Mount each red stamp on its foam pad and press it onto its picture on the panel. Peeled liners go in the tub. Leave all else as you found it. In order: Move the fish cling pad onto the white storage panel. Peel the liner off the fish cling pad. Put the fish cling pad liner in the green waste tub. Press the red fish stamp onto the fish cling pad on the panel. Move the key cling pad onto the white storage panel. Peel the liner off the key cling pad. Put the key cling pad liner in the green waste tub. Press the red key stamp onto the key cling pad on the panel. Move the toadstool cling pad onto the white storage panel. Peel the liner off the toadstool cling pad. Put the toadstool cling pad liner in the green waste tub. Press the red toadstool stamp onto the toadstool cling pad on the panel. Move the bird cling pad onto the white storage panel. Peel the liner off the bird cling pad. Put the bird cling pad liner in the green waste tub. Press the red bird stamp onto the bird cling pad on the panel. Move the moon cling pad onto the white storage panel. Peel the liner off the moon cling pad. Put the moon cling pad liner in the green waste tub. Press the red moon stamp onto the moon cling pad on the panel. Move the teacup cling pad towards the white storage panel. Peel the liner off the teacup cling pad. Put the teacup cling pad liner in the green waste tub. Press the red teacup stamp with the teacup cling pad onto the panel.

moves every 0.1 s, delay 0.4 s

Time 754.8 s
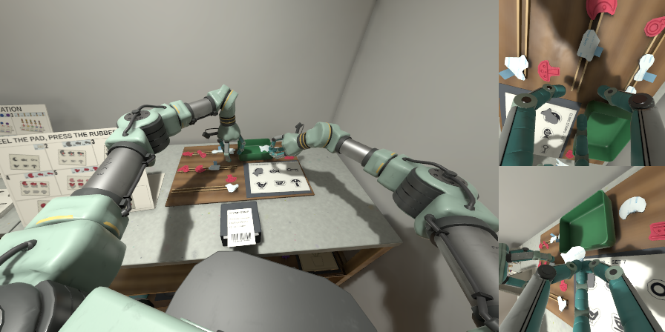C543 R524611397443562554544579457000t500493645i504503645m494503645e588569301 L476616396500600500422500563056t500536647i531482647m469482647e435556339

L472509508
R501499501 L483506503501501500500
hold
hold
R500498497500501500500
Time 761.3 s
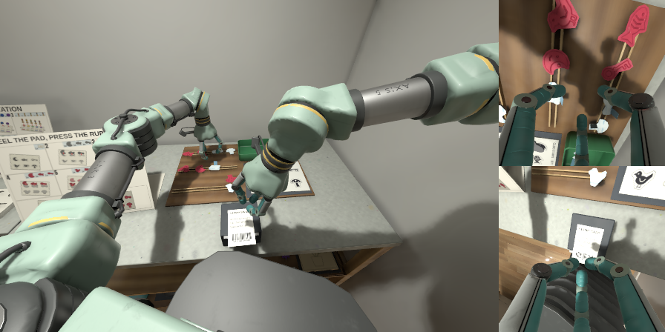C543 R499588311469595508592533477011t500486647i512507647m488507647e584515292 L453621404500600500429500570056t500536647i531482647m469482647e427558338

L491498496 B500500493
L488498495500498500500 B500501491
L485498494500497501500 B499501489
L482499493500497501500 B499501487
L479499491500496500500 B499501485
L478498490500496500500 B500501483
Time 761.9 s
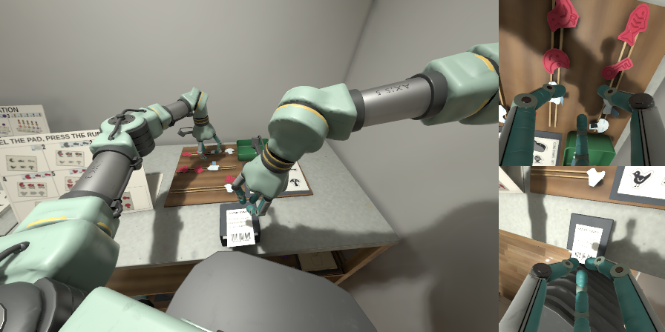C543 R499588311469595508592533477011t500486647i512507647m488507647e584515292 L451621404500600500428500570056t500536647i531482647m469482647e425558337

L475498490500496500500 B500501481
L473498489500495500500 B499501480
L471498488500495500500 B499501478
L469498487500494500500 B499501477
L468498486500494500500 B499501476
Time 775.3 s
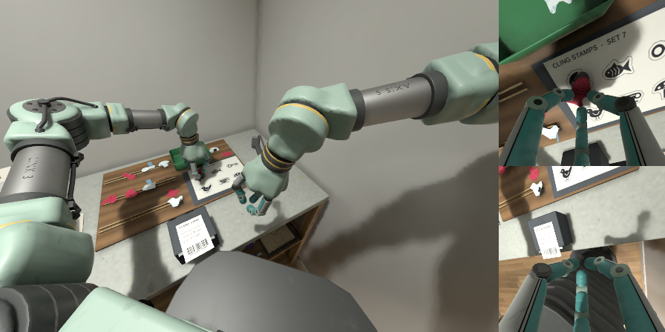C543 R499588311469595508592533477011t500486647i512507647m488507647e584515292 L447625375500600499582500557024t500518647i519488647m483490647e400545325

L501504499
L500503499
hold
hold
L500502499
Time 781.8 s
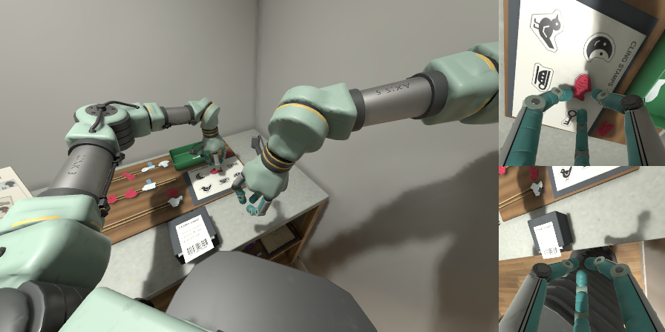C543 R499588311468595508592533477011t500486647i512507647m488507647e584515292 L462623388500600500402500519029t500523647i519489647m481489647e417550335

L427498502500491501500t500499500i499501500m501501500
L427498502500490500500t500495498i494504497m506504497
L427498502500490500500t500499499i498501499m502501499
L427498502500490500500t500496499i495503498m505503498
L429500502500491501500t500501502i502499502m498499502
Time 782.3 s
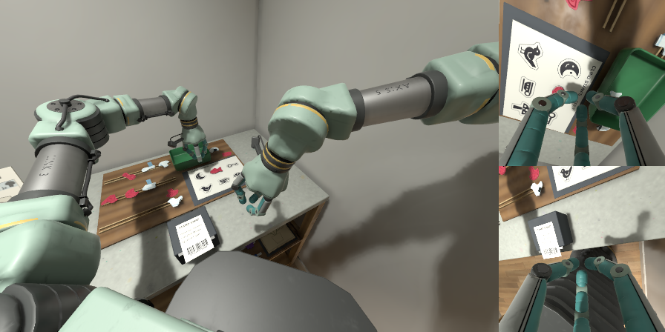C543 R499588311469595508592533477011t500486647i512507647m488507647e584515292 L442616389500600500401500512016t500516647i513492646m486492646e405547329

L432502502500491501500t500499500i499501500m501501500
L440505501500493501500t500501501i503498502m497498502
L448507501500494501500
L460507500
L470506500
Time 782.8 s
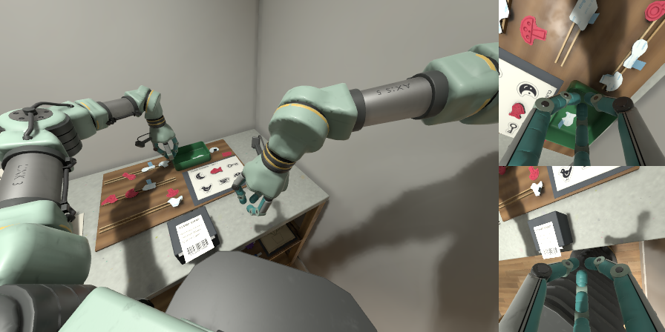C543 R499588311469595508592533477011t500486647i512507647m488507647e585515292 L412616391500600500400500498007t500513646i509495645m491495645e395548322

L482503499501499500500
hold
hold
hold
hold
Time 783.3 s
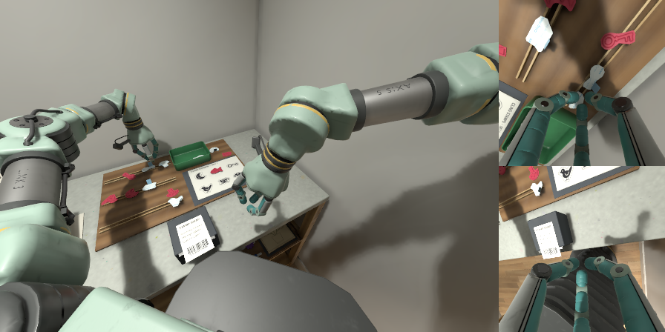C543 R499588311469595508592533477011t500486647i512507647m488507647e585515292 L391619392500600500400500491012t500514647i512493647m488493647e393551321

hold
hold
L502498498
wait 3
L500497498
L497498496500499500500 B500500498
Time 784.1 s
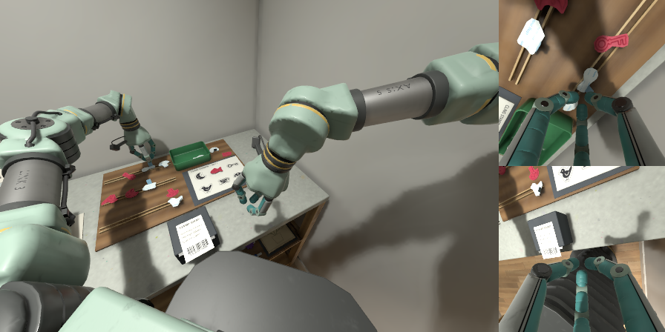C543 R499588311469595508592533477011t500486647i512507647m488507647e585515292 L388620392500600500400500490012t500514647i512493647m488493647e393552321

L492498492 B500500494
L487498488500497500500 B501499489
L481498484500497501500 B501499485
L477498481500496501500 B501499481
L473498478500495501500 B501499479
L470498475500495500500 B501499478
L469498474500494500500 B501499478
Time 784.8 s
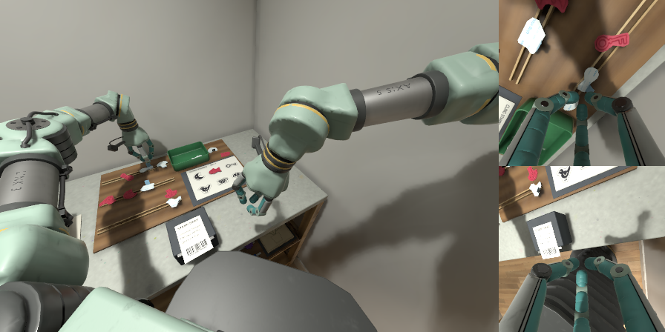C543 R499588311469595508592532477011t500486647i512507647m488507647e585515292 L386620391500600500401500489012t500514647i512493647m488493647e391552320

L471498475500495500500 B501499478
L473498476500495500500 B501499480
L478498479500496500500 B501499482
L482498482500497500500 B501500486
L488498487500498500500 B501500490
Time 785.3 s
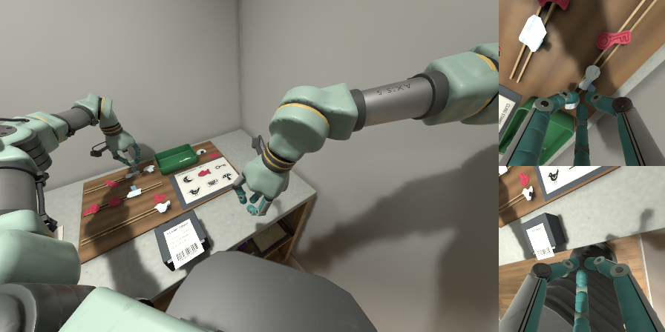C543 R499588311468595508592533477011t500486647i512507647m488507647e585515292 L375620383499600500402499482012t500514647i512493647m488493647e382552312

L493498492
hold
hold
hold
hold
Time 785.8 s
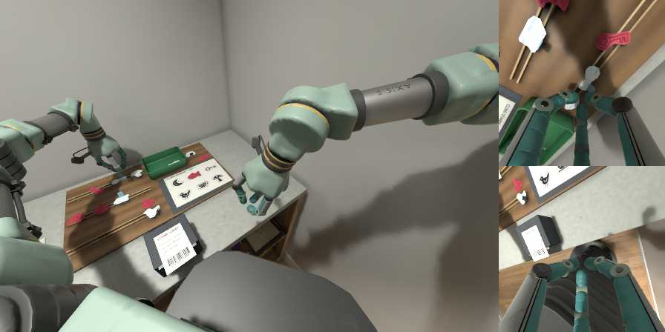C543 R499588311468595508592533477011t500486647i512507647m488507647e585515293 L365619375499600500403499477012t500514647i512493647m488493647e376553305

L497500501
L492503502
L488508504
L488512504500499500500
L492514503
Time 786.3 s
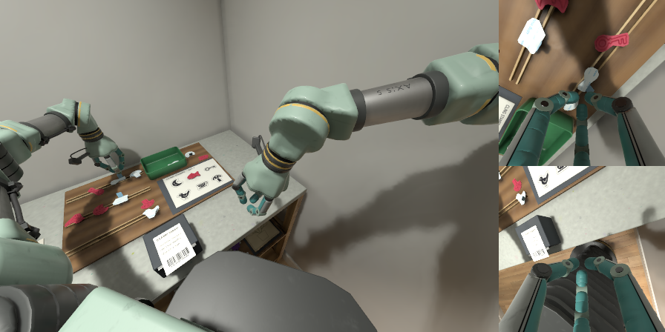C543 R499588311469595508592533477011t500486647i512507647m488507647e585515293 L365620374499600500403499476012t500514647i512493647m488493647e376553304

L496515500
L500513498
L501510498
hold
hold
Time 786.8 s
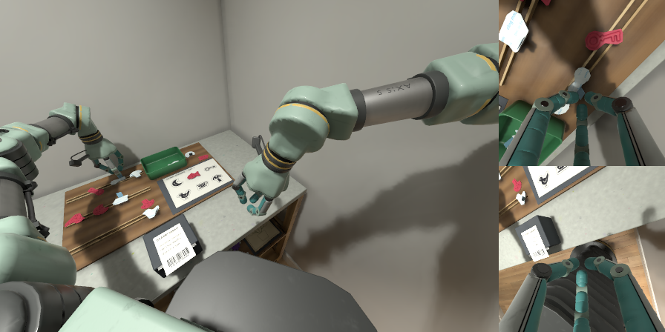C543 R499588311469595508592533477011t500486647i512507647m488507647e585515292 L360624376500600500403500476012t500514647i512493647m488493647e379555308

hold
Lt500496500i496502500m504502500
Lt500495500i495503500m505503500
Lt500495500
Lt500495500m505503500
Lt500496498i494504497m506503497
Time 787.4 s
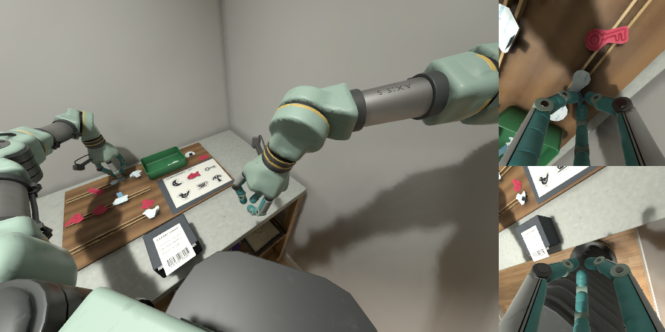C543 R499588311469595508592533477011t500486647i512507647m488507647e585515292 L360628376500600500403500475012t500514647i512493647m488493647e379557309

Lt500488493i483510488m516509489
Lt500481487i473516479m525513480
Lt500479485i472517476m527515477
Lt500479486
Li473516478
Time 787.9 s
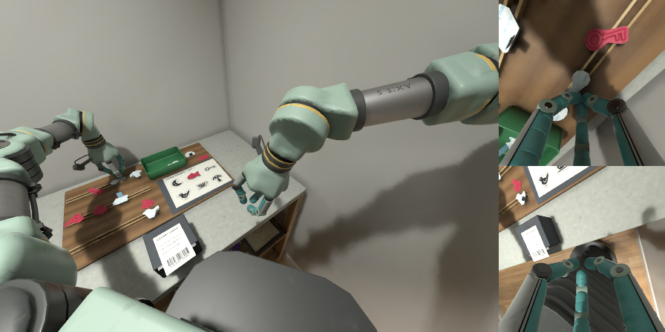C543 R499588311469595508592533477011t500486647i512507647m488507647e585515292 L360628376500600500403500476003t500509647i509494648m493496648e379557309

hold
hold
L501490499
L501481498
L502470498500502500500
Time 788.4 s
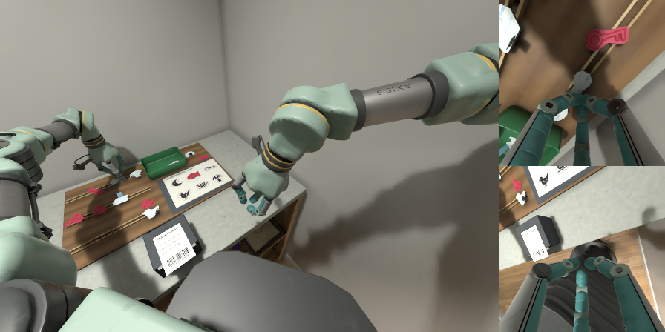C543 R499588311468595508592533477011t500486647i512507647m488507647e585515293 L360628376500600500403500475000t500506645i506496646m495498646e379557309

L504464496500505500500
L510465494500515502500
L516471491500525504500
L523481489499536507500
L527489487498543508500
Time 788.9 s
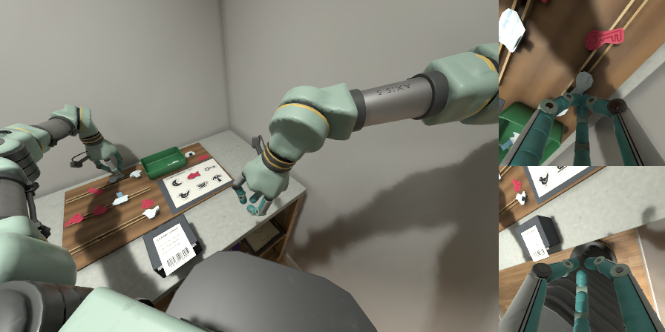C543 R499588311469595508592533477011t500486647i512507647m488507647e585515292 L360624376500600500403500476000t500506645i506496646m495498645e379555308

L529494486496547508500
L529497486495549508500
L528498487493549508500
L526499488493549509500
L525498488491549508500e502494502
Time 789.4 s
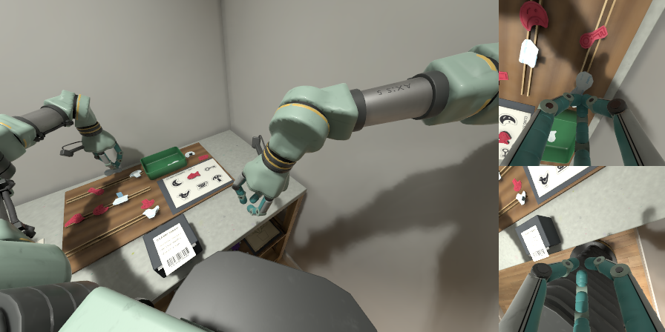C543 R499588311468595508592533477011t500486647i512507647m488507647e585515293 L366613374493600501401493512000t500506645i506496646m495498645e375550302

L525498488490548508500e503492503
L526498488489548508500e504491504
L526498488488548508500e504497505
L527499487487548508500e506496508
L528498487486547508500e507495509
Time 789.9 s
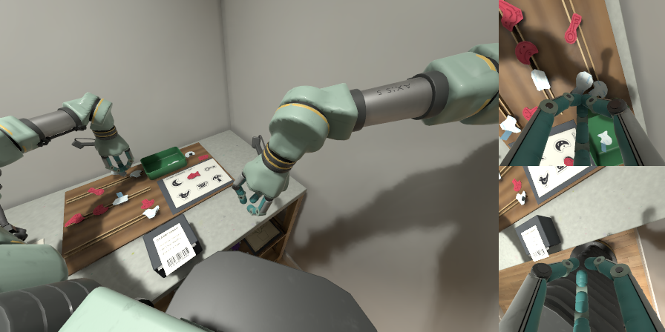C543 R499588311469595508592533477011t500486647i512507647m488507647e585515293 L377613369481598501434487574000t500506645i506496646m495498645e372549299

L529498486485546508500
L530498486485544508500
L529499485486537507500
L526499487488529505500e510496512
L518498491492518503500e507500509
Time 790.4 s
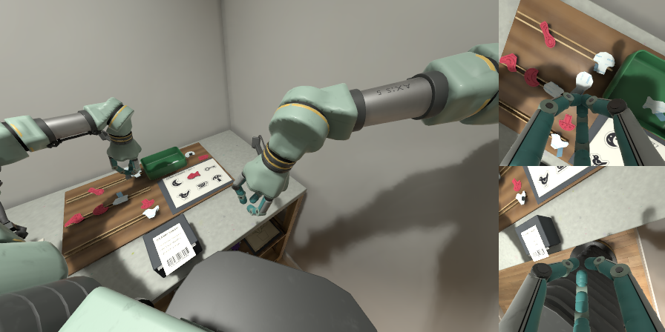C543 R499588311469595508592533477011t500486647i512507647m488507647e585515293 L387613364470595501497499600000t500506645i506496646m495498645e374547301

hold
hold
hold
hold
hold
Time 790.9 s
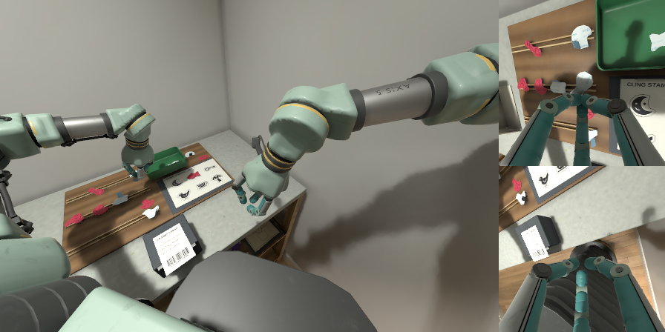C543 R499588311468595508592533477011t500486647i512507647m488507647e585515293 L398613359462592501545518587000t500506645i506496646m495498645e377544305

L502498500
L503498501 B500500502
L505498502501501500500 B500500504
L506498503 B500500506
L508498504500502500500 B500500508
L511498506500502500500 B500500510
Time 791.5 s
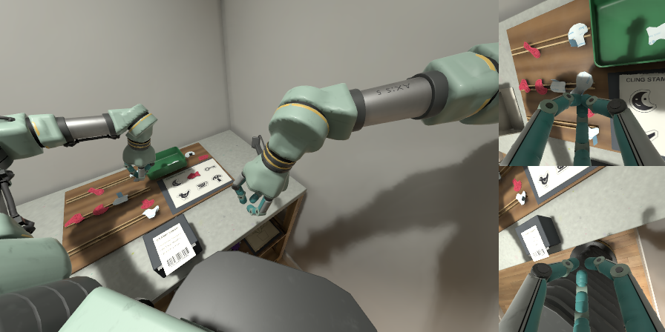C543 R499588311469595508592533477011t500486647i512507647m488507647e585515293 L399613359461592500547520586000t500506645i506496646m495498645e377545305

L513499507500503501500 B500500511
L515499508500503500500 B500500512
L516498509500504500500 B500500514
L518498510500504500500 B500499516
L520498511501504500500 B500499518
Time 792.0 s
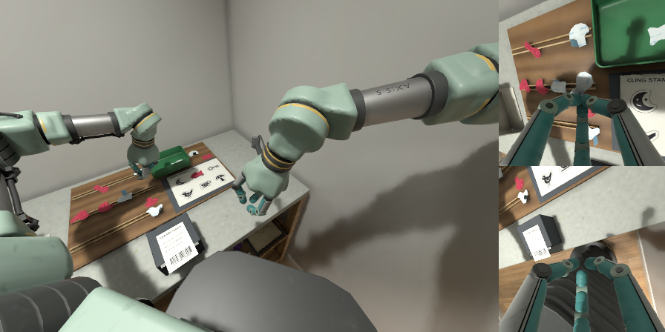C543 R499588311469595508592533477011t500486647i512507647m488507647e585515292 L402613361461592501549519585000t500506645i506496646m495498645e379544308

L522498512501504500500 B500500519
L524498513501505500500 B501500520
L524499513500505500500 B501500521
L526499514500505500500 B500499522
L528498514500506500500 B500500523
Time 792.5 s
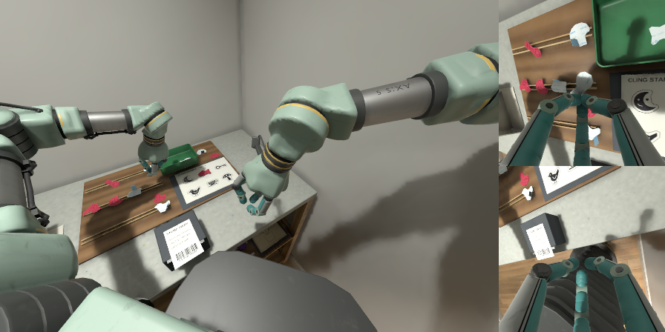C543 R499588311469595508592533477011t500486647i512507647m488507647e585515292 L409613366461592504554519582000t500506645i506496646m495498645e385543313

L529498513500506500500 B500499524
L530497513500506500500 B500500525
L532498514500506500500 B500500525
L533498514501506500500 B501500525
L533499513501506500500 B501499526
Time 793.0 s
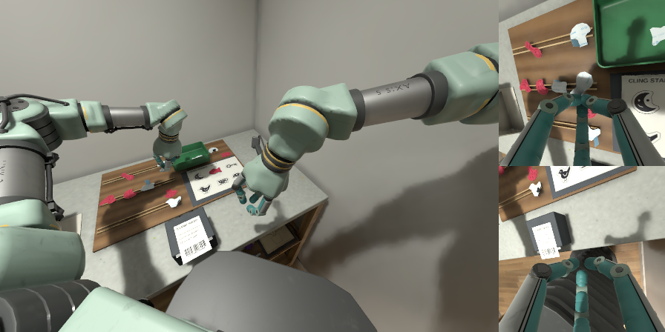C543 R499588311469595508592533477011t500486647i512507647m488507647e585515292 L419613372461592506559519578000t500506645i506496646m495498645e393542320

L534498513501506500500 B500499527
L535498512500507500500 B500500527
L535498511500507499500 B500500527
L535498511500507499500 B500500527
L535499511500506500500 B500499527
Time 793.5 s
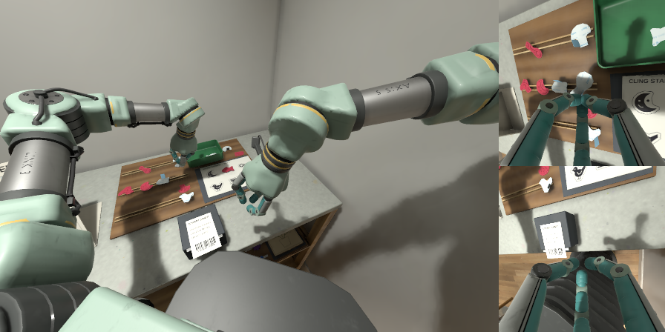C543 R499588311469595508592532477011t500486647i512507647m488507647e585515291 L432613378462592510566519573000t500506645i506496646m495498645e403541327

L535498510500506500500 B500499526
L535498508500506500500 B500499526
L534498507501506500500 B500500525
L533498507501506500500 B501500525
L532499507501506500500 B501500524
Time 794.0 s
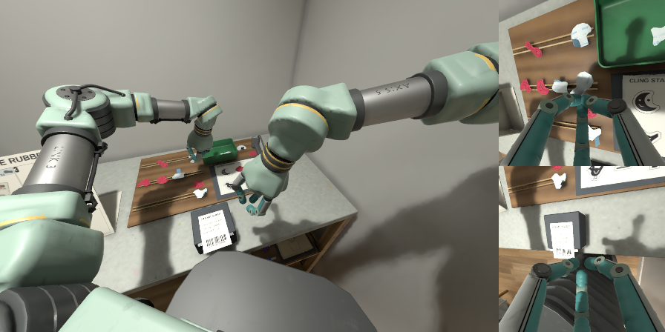C543 R499588311469595508592532477011t500486647i512507647m488507647e585515292 L446613384463592513573519566000t500506645i506496646m495498645e414541333

L532499506500506500500 B500500524
L531499505500506500500 B500500522
L529497503500505500500 B500499521
L527497503500505500500 B500499520
L526498503500505500500 B500500519
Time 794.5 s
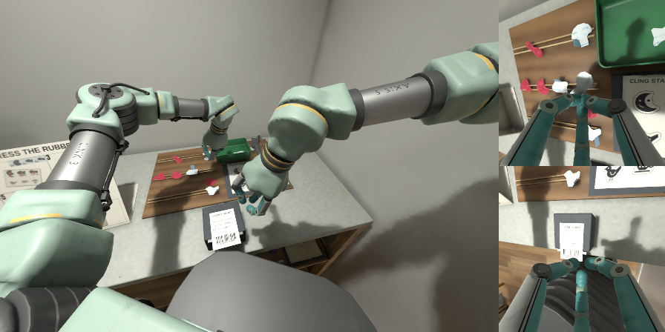C543 R499588311469595508592532477011t500486647i512507647m488507647e585515292 L460613387465592517578519560000t500506645i506496646m495498645e426541336

L525499502 B500500517
L522499502500504500500 B500500516
L520499501500503500500 B500500515
L519498500501504500500 B501500513
L516498500 B500499511
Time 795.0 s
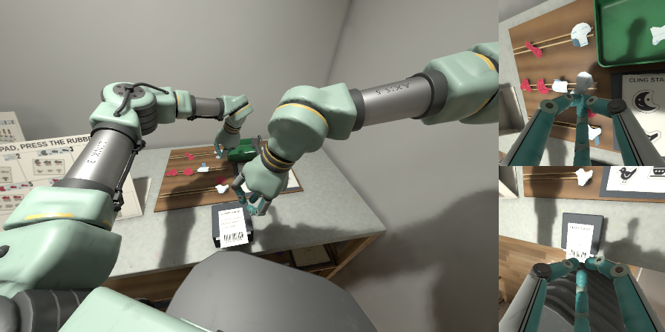C543 R499588311468595508592533477011t500486647i512507647m488507647e584515292 L471613390466592519582519554000t500506645i506496646m495498645e435541338

L514498500501503500500 B500499509
L512498500500502500500 B500500508
L509498499 B500500506
L507499500 B500500504
L504499499500501500500 B500500502
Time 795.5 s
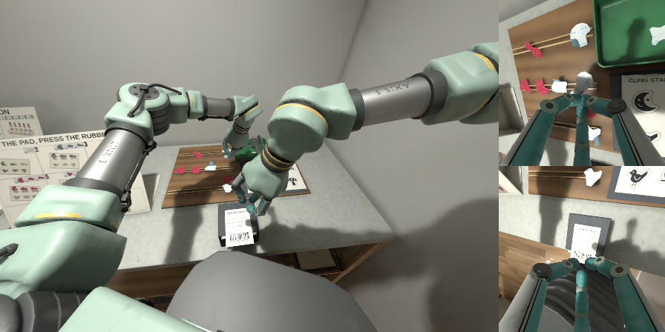C543 R499588311469595508592532477011t500486647i512507647m488507647e584515292 L479613390467592521584519550000t500506645i506496646m495498645e442542339

hold
hold
hold
L507499497
L515499495500501500500
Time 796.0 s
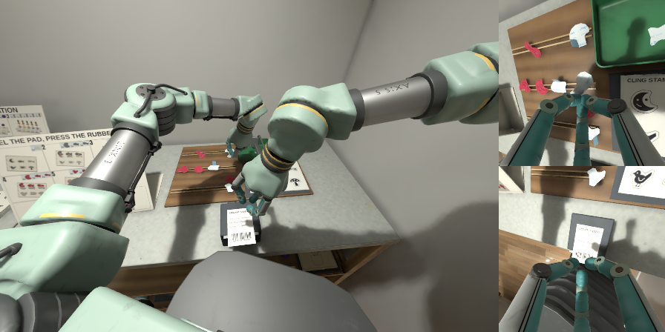C543 R499588311469595508592533477011t500486647i512507647m488507647e584515292 L482613391467592521585519548000t500506645i506496646m495498645e445542339

L527500492500505500500
L535500490500509500500
L544501488500516500500
L550504486500521500500
L548513487500524500500
L540524488500523500500
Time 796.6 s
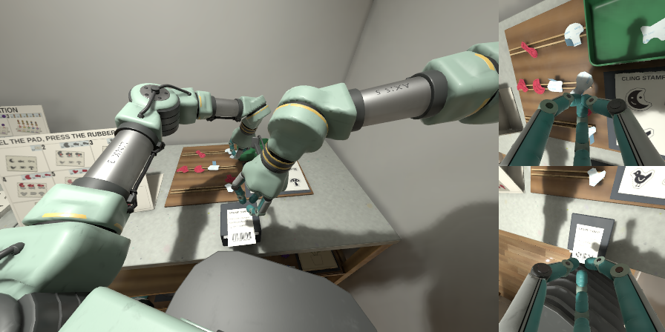C543 R499588311469595508592533477011t500486647i512507647m488507647e584515292 L486613390468592522586519547000t500506645i506496646m495498645e448542339

L525531492500519500500
L513532495501514500500
L504527498
L500521499
L499512499500501499500
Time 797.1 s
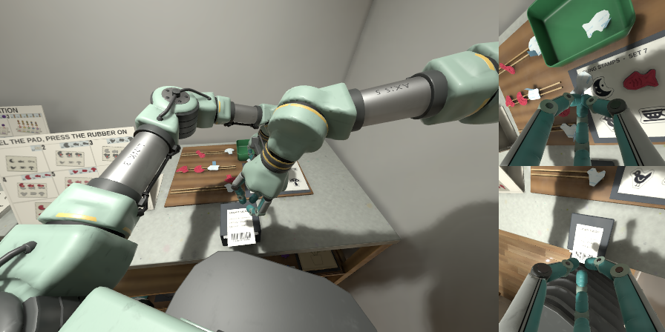C543 R499588311468595508592533477011t500486647i512507647m488507647e583515293 L505617386474592529596520521000t500506645i506496646m495498645e458545339

Lt500485491i479512485m520511485
Lt500495497i492505495m507504495
L500498499500500500500t500501500i501500500m499500500
L500498499t500502500i502499500m498499500
Lt500503500i502499500m498498500
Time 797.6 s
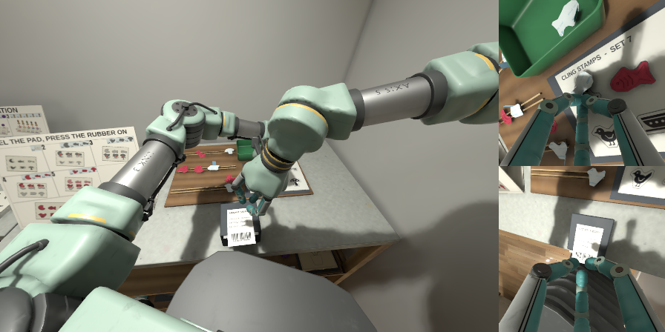C543 R499588311468595508592533477011t500486647i512507647m488507647e584515292 L508628385478592533598520510000t500506645i506496646m495498645e459551339

Lt500504499i503498499m497498499
Lt500512500i511494499m489493500
Lt500518501i516491500m484490501
hold
Lt500509501m491494501
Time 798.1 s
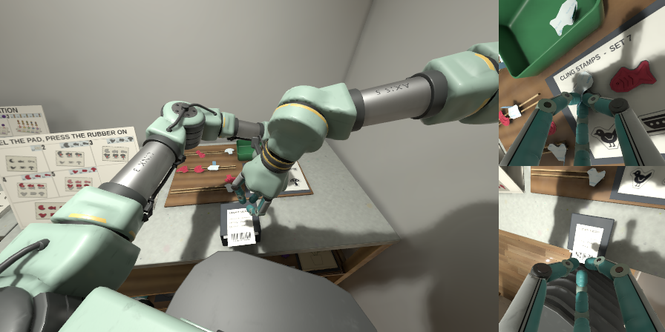C543 R499588311468595508592533477011t500486647i512507647m488507647e584515292 L508629385479592533598519509003t500509646i509495647m492497646e459552339

hold
hold
Lt500501500
hold
R500500500
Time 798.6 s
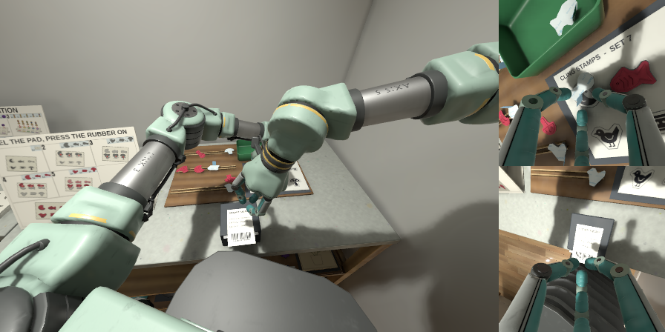C543 R499588311468595508592533477011t500486647i512507647m488507647e584515292 L508629385479592533598519509039t500528646i524486646m477487647e459552339

R503503507501502501500
R505509517502504503500 L500498498
R509515529504507505500 L502492496500499500500
R512520539506510508500 L503486495499497499500
R515525549508515511500 L505483498498489496500
R517528556510520514500 L504484502495479492500
R518532560511523516500 L504489509493468487500
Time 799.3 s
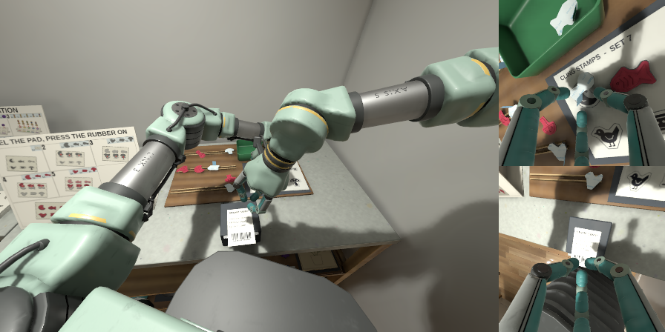C543 R500590315467594510590534475011t500486647i512507647m488507647e585516293 L508629385479592533598519509042t500529647i525485646m475486647e459552340

R518533562512525517500 L503494513490460484500
R518534562513526518500 L502499516489456482500
R517534562514526518500 L501500516489455481500
R514535560513524517500 L500500516491460483500
R510535558512522515500 L500500514493467486500
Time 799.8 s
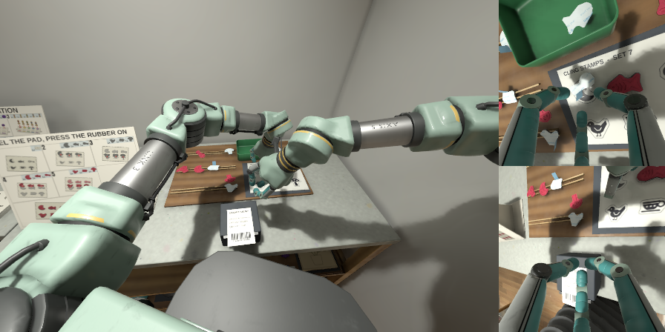C543 R505601337457585530575553460011t500486647i512507647m488507647e593530295 L510624385481596522594511533042t500529647i525485646m475486647e460550339

R504534550509518512500e492565504 L500500509495479492500
R499532541507514510500e485554505
R495527530505509506500e484541504
R493521521e483530505
R494512512502502501500e487518504
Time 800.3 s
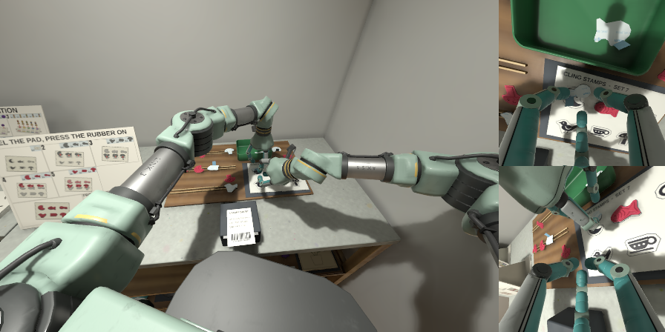C543 R511615363454567558544574450011t500486647i512507647m488507647e599556296 L511624392498600501562500578042t500529647i525485646m475486647e464557339

R496506505e493509502
Re496505501
hold
R500498499
hold
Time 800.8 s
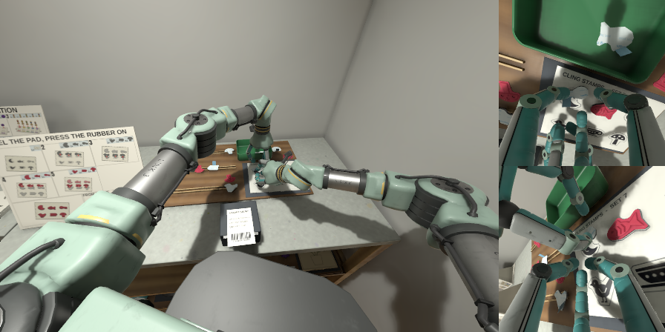C543 R510625374456560566534580450011t500486647i512507647m488507647e593572298 L511624393500600500558500581042t500529647i525485646m475486647e466558338

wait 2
R499498500 L498499497
hold
L497499497
hold
R500499499
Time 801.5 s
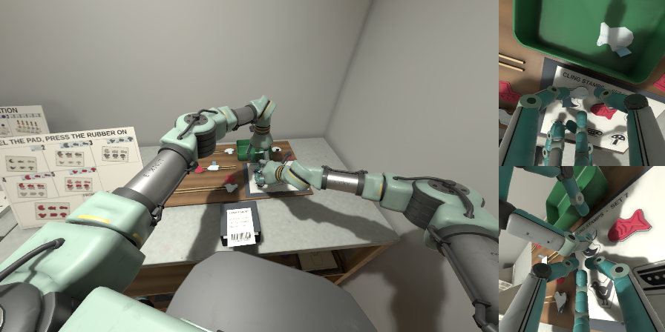C543 R510625375456560567533580450011t500486647i512507647m488507647e593574298 L511624393500600500558500581042t500529647i525485646m475486647e466558338

hold
hold
L500491497500503499500t500495500i496502500m505503500
L500486496500506499500
L500489496501507499500t500495500i496502500
L500501495501506500500t500496500i496503500m503502500
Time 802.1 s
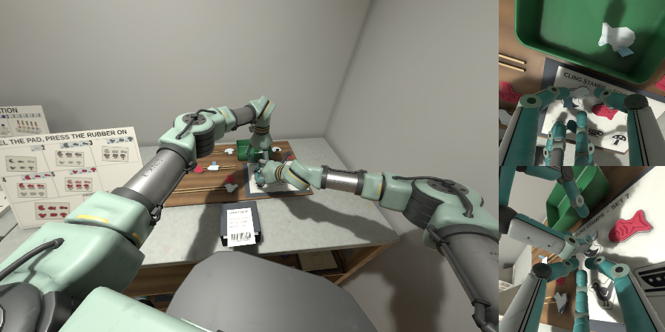C543 R510625375456560567533580450011t500486647i512507647m488507647e593573298 L511625392500600500558500581042t500529647i525485646m475486647e465558338

L500514496t500497499i496503499m505503498
L500521497500502500500t500498500i498502500m501501500
L500521498t500496499i495503498m506503498
L500517498t500500501i500500501m499499501
hold
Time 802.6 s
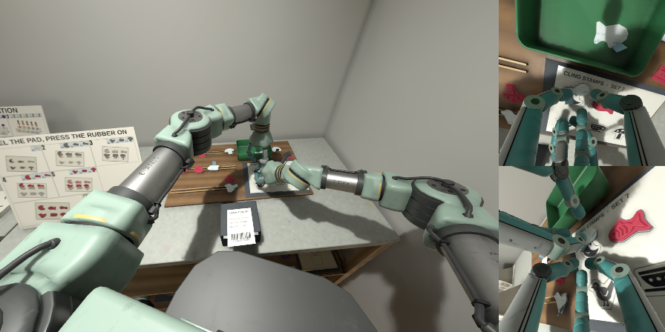C543 R510625375456560567533580450011t500486647i512507647m488507647e593574298 L511623392500600501564499577030t500523647i520488646m481489647e463556339

Li502499501
L499500498t500501500
Lt500495500i496502500m504502500
L499499498t500494500m504503500
Li495502500m505503500
